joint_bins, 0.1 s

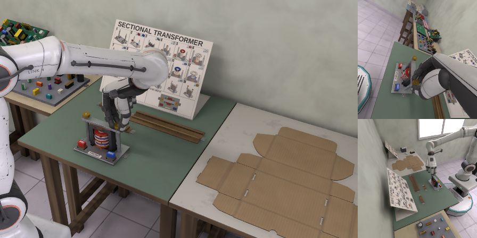R joints 33 2 109 11 91 -132, 481 -117 129, -2 1 -100, 49 87 0, 14, tips 21 49 176, 34 85 178, 9 86 178, -14 58 85, -30 58 77. Torso joints 357. Base. Camera -436 -604 899, 77 24 -58, 33 -94 5

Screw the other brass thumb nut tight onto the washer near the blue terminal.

127 116 141 138 103 162 1 128 128 128 128 128 128 128 128 128 128 128 127 128 128 127 128 128 128 128
